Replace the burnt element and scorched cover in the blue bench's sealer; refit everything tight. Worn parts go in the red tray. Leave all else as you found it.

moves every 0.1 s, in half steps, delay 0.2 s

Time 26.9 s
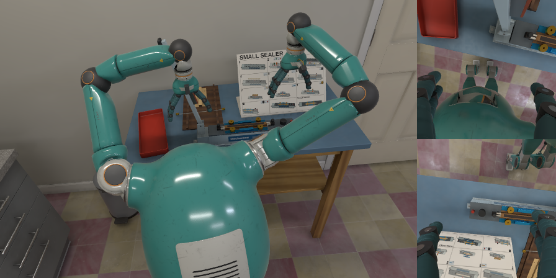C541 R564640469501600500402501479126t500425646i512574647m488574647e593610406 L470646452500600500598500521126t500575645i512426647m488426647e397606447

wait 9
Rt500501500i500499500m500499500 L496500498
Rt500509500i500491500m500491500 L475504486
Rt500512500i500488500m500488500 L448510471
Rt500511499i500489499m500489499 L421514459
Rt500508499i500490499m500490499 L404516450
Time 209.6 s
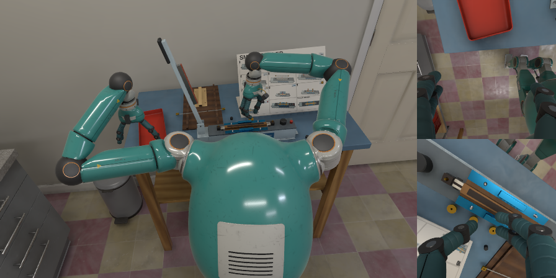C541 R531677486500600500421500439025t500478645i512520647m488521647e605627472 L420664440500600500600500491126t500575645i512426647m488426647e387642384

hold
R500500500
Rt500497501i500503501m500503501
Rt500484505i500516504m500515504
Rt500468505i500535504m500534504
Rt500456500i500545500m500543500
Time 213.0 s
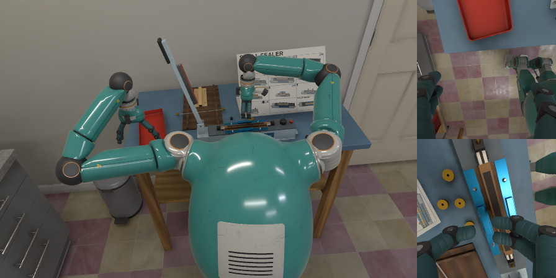C541 R526680487500600495483495402019t500479629i512515631m488515631e599634477 L420664440500600500600500491126t500575645i512426647m488426647e387642384

R496502500498486500500t500502499i500497499m500497499e498498500
R496502500500490500500i500499499m500499499
R496500500500490500500t500502500i500501500m500501500
R498502500500490500500m500501501
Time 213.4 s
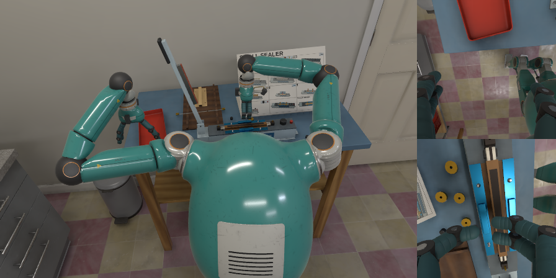C541 R525681487500600494495494400014t500482629i512514631m488514630e598634477 L420664440500600500600500490126t500575645i512426647m488426647e387642384

R498502502500490502500
R498502500500492502500
hold
R500500500500498500500
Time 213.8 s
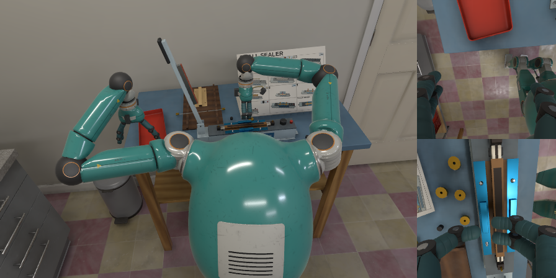C541 R524681487500600494503494400013t500484629i512514631m488514631e598635478 L420664440500600500600500490126t500575645i512426647m488426647e387642384

hold
hold
R500520500
R498538502
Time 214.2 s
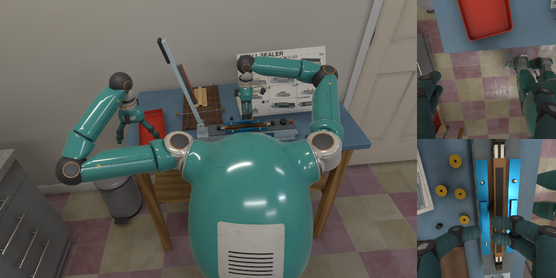C541 R524681487500600494505494400013t500484629i512514631m488514631e598635478 L420664440500600500600500490126t500575645i512426647m488426647e387642384

R498536502
R500524500
R500518500
R500514500
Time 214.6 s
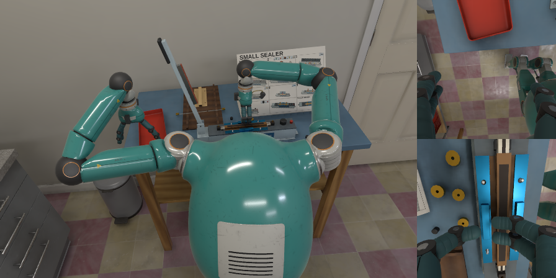C541 R524687487500600494505494400013t500484629i512514631m488514631e598638478 L420664440500600500600500490126t500575645i512426647m488426647e387642384

R500508500
hold
Rt500504500i500496500m500496500
Rt500505500m500495500
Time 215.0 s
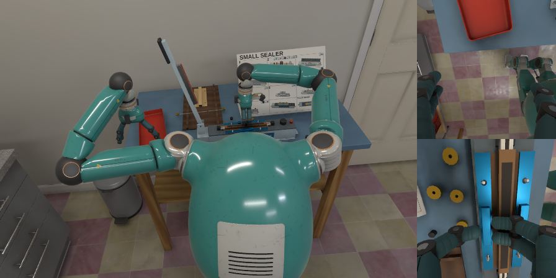C541 R524690487500600494505494400013t500484629i512514630m488514631e598640479 L420664440500600500600500490126t500575645i512426647m488426647e387641384

Rt500505500i500496500m500495500
Rt500504500i500496500m500495500
Rt500500499i500499500m500499499
Rt500502498i500498499m500497498
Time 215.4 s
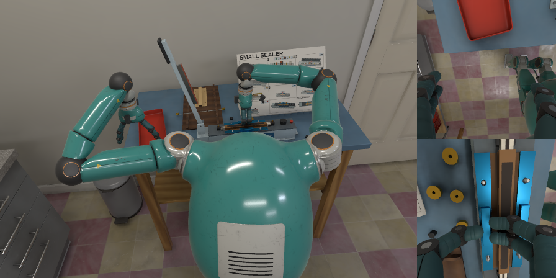C541 R524690487500600494505494400006t500488630i512511631m488511631e598640479 L420664440500600500600500490126t500575645i512426647m488426647e387642384

Rt500504497i500497498m500496497
Rm500497498
Ri500497498m500496498
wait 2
R500492500
R500484500
R500476500
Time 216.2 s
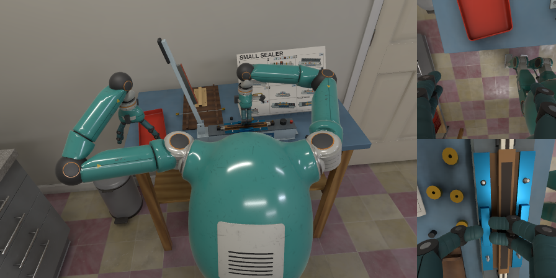C541 R524690487500600494505494400006t500487629i512511630m488510631e598640479 L420664440500600500600500490126t500575645i512426647m488426647e387642384

R508474501
R533478510e525484488
R559486520
R584502528
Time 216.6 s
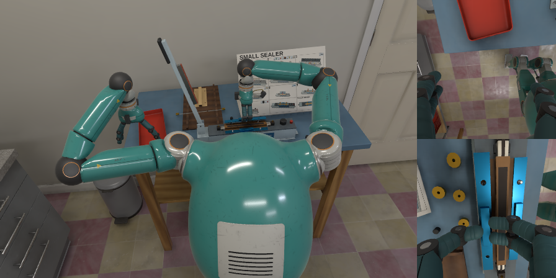C541 R525685487500600494505494400006t500487630i512511630m488510631e598638478 L420664440500600500600500491126t500575645i512426647m488426647e387642384

R602518533
R609526537e582516462
R611526537
R611524537
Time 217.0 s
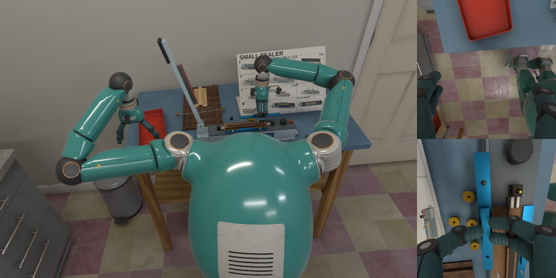C541 R545686494500600494505494400006t500487630i512511630m488510631e612639473 L420664440500600500600500490126t500575645i512426647m488426647e387642384

R609526537
R609526537502500500500
R607528535e551508454
R594536530
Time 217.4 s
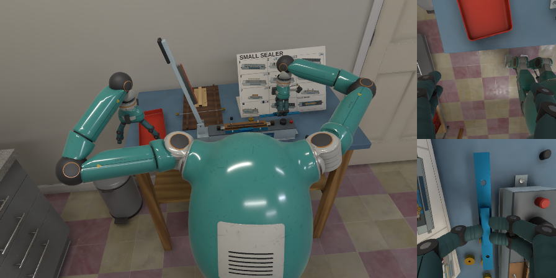C541 R569692502500600494505494400006t500487630i512511630m488510631e628643463 L420664440500600500600500491126t500575645i512426647m488426647e387642384

R574544525
R543544515
R517534507
R504524502
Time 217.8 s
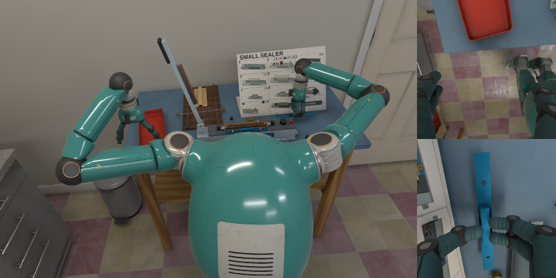C541 R587700507500600494505494400006t500487630i512511630m488510631e637646455 L420664440500600500600500490126t500575645i512426647m488426647e387642384

R500520500
hold
R498504500
hold
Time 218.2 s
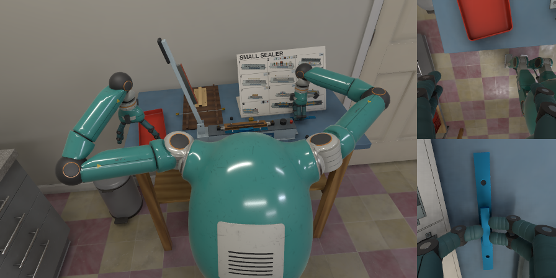C541 R588706508500600494505494400006t500487629i512511630m488511631e638649455 L420664440500600500600500491126t500575645i512426647m488426647e387642384

hold
Rt500503498i500497499m500497498
Rt500501500i500499500m500499500
Rt500499500i500501500m500501500
Rt500498500i500502500m500502500
Rt500496500i500504500m500504500
Rt500497500m500504500
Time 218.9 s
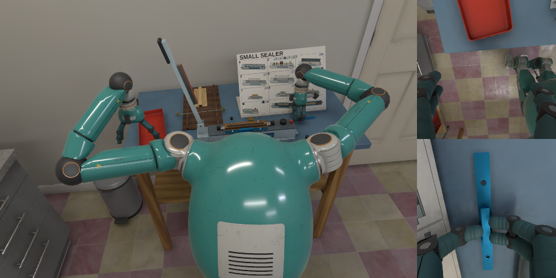C541 R588706508500600494505494400007t500487629i512511630m488511631e638649455 L420664440500600500600500490126t500575645i512426647m488426647e387642384

hold
hold
R500496500
R500476500
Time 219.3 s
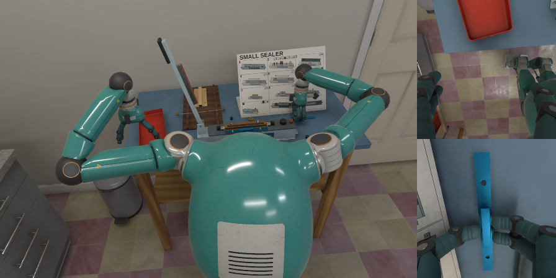C541 R588706508500600494505494400013t500484629i512515630m488515631e638649455 L420664440500600500600500490126t500575645i512426647m488426647e387642384

R498454498
R485434491
R469426482502500500500t500501500m500499500e490466503
R442438470504500500500e485468509
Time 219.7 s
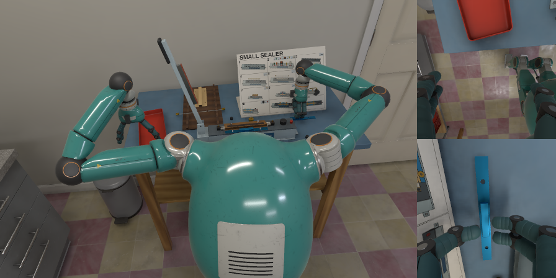C541 R588699507500600494505494400014t500484629i512515630m488515631e638647455 L420664440500600500600500490126t500575645i512426647m488426647e387642384

R421460457e479480517
R406478448502500500500e472488526
R400484445504500500500e462486533
R396486443504500500500e452482537
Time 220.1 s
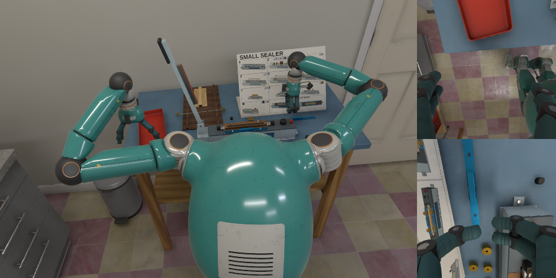C541 R574687500500600497505497400013t500485629i512515630m488514631e634642457 L420664440500600500600500490126t500575645i512426647m488426647e387641384

R396488445504500502500
R396490445504500502500
R398488445504500502500
R400488445504500500500
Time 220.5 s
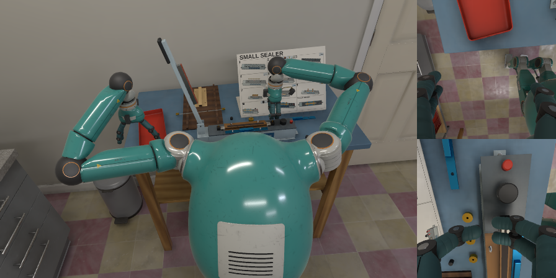C541 R551685488500600501505501400012t500485629i512515630m488514631e624638465 L420664440500600500600500490126t500575645i512426647m488426647e387641384

R404488446504500500500e412468532
R421490457504500502500
R444492470
R471498484
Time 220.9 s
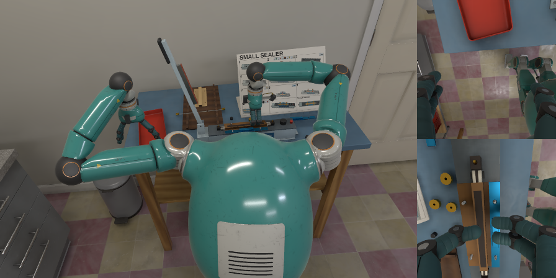C541 R530682477500600505505505400012t500485629i512515630m488514631e607633474 L420664440500600500600500490126t500575645i512426647m488426647e387641384

R492500497500500500500
hold
hold
R500518500
R500536502
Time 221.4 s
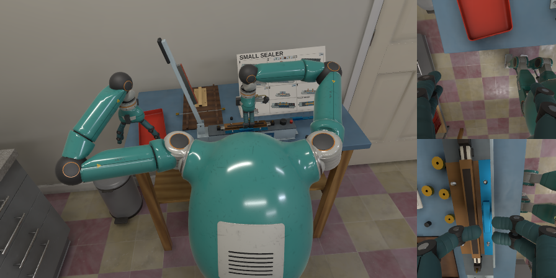C541 R525681474500600506505506400012t500485629i512515630m488514631e599631476 L420664440500600500600500490126t500575645i512426647m488426647e387641384

R500536502
R500524500
R500518500
R500514500
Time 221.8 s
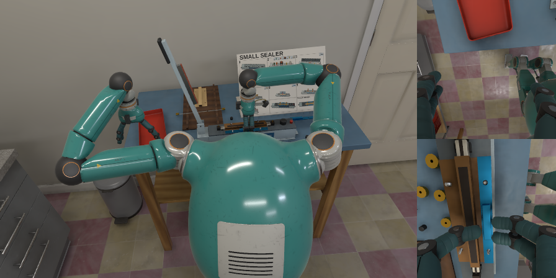C541 R525687474500600506505506400012t500485629i512515630m488514631e600634477 L420664440500600500600500490126t500575645i512426647m488426647e387641384

R500508500
R500504500
R500504500500502500500t500503501i500496500m500496500
Rt500504501i500495500m500495500
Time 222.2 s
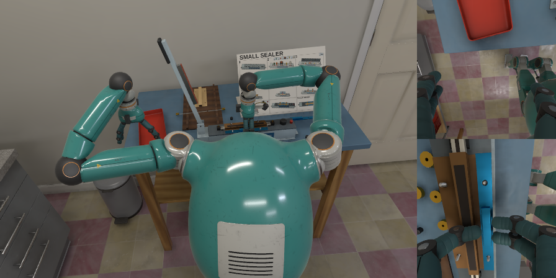C541 R525690474500600506505506400012t500485629i512515630m488514631e600636477 L420664440500600500600500491126t500575645i512426647m488426647e387641384

Ri500495500m500495500
Rt500498501i500495500m500499500
Rt500500499i500499499m500498498
Rt500502498i500498498m500497498
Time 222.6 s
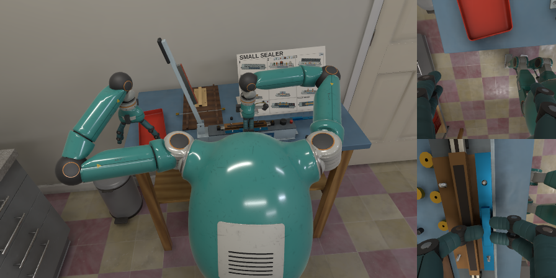C541 R525690474500600506504506400006t500488629i512511631m488511632e600636477 L420664440500600500600500490126t500575645i512426647m488426647e387641384

Rt500504498m500497498
hold
Rt500504498i500497499m500496499
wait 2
R500492500
R502482500
R504474502
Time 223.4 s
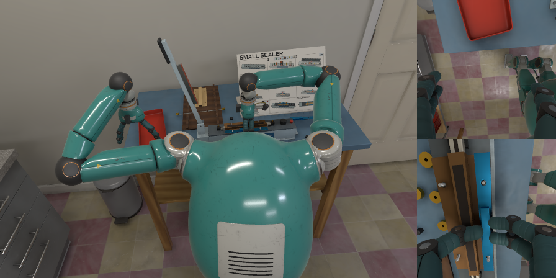C541 R525690474500600506504506400006t500487629i512511630m488511631e600636477 L420664440500600500600500490126t500575645i512426647m488426647e387641384

R512470503
R543470509
R577476517t500504499i500497499m500496498e578492467
R606488521i500498499e601502453
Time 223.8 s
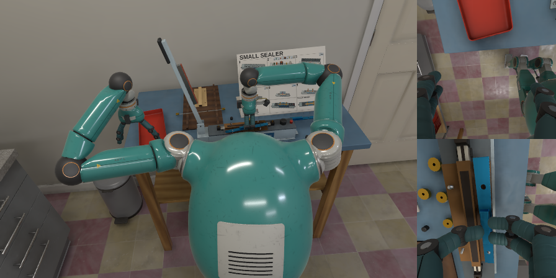C541 R527684475500600506505506400002t500489628i512509630m488508630e601634476 L420664440500600500600500491126t500575645i512426647m488426647e387641384

R612496521t500500502i500498501m500498501e605512445
R573500513t500502502i500497501m500498501
R524502504t500503502m500498501
R500500502t500501500i500499500m500499500
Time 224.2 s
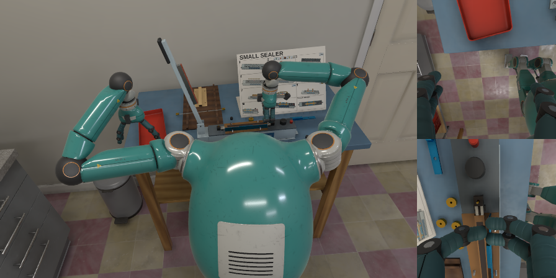C541 R548682479500600506504506400000t500492628i512507630m488506630e620634467 L420664440500600500600500490126t500575645i512426647m488426647e387641384

Rt500502498i500498499m500497499
Rt500504497i500497498m500496498
hold
R478500495t500501499i500499499m500499499
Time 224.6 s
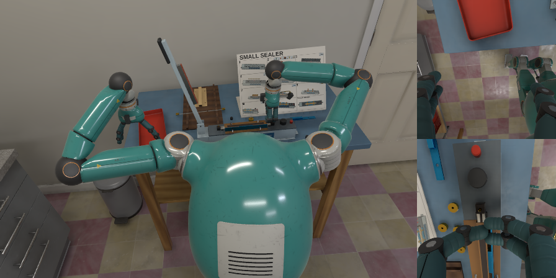C541 R549682479500600506504506400000t500494628i512505630m488504630e623635465 L420664440500600500600500491126t500575645i512426647m488426647e387642384

R445500492t500495500i500505500m500505500
R431510489t500490501i500510501m500511501
R437522490t500490501i500510501m500511501
R461526493t500494501i500507501
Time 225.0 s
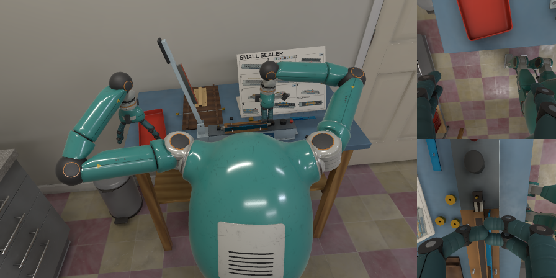C541 R542682478500600506504506400000t500492628i512506629m488505630e618634468 L420664440500600500600500490126t500575645i512426647m488426647e387642384

R486524497
R498522500
R500518500
R500512500
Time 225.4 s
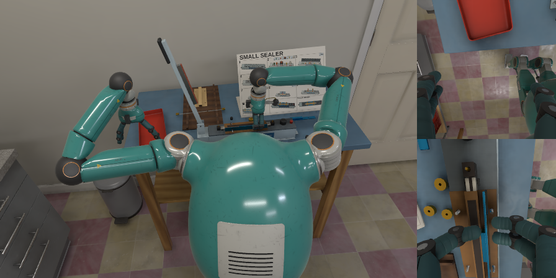C541 R535687477500600506504506400013t500484629i512515630m488515631e610636473 L420664440500600500600500490126t500575645i512426647m488426647e387642384

R500506500
hold
Rt500506501i500495500m500495500
hold
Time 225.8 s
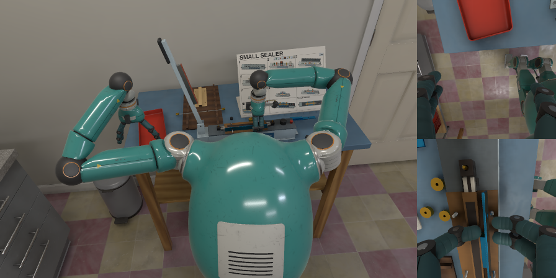C541 R535689477500600506504506400013t500484629i512515630m488515631e610638474 L420664440500600500600500490126t500575645i512426647m488426647e387642384

Ri500495500m500495500
Rt500503500i500495500m500495500
Rt500503500i500495500m500495500
Rt500501500i500495500m500495500
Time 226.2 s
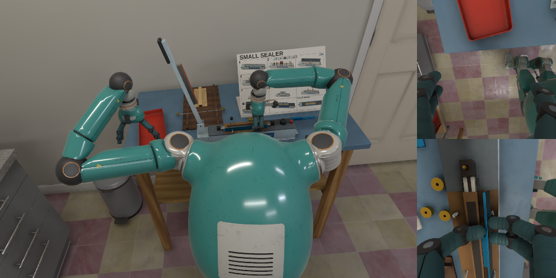C541 R535689477500600506504506400003t500490629i512510630m488510631e610637474 L420664440500600500600500490126t500575645i512426647m488426647e387642384

Rt500500499i500499499m500499499
Rt500503497i500498497m500497497
Rt500506495i500496496m500496496
Rt500505497
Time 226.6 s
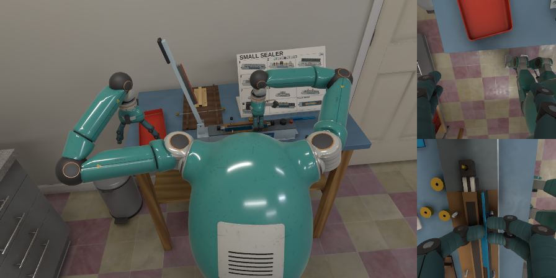C541 R535689477500600506505506400001t500490629i512508631m488508631e610637474 L420664440500600500600500491126t500575645i512426647m488426647e387642384

Rt500505498m500495498
Ri500496498
hold
Ri500495498
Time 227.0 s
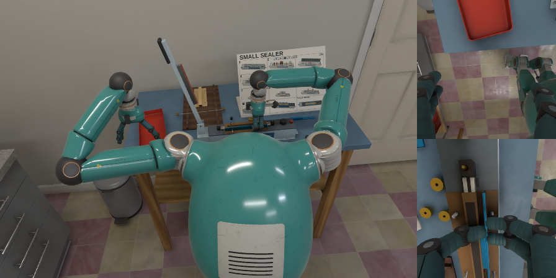C541 R535690477500600506504506400000t500492628i512507629m488507630e610638474 L420664440500600500600500491126t500575645i512426647m488426647e387642384

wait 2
R500496500
R500492502
R500486500e500486496
R500482500t500506497m500494496
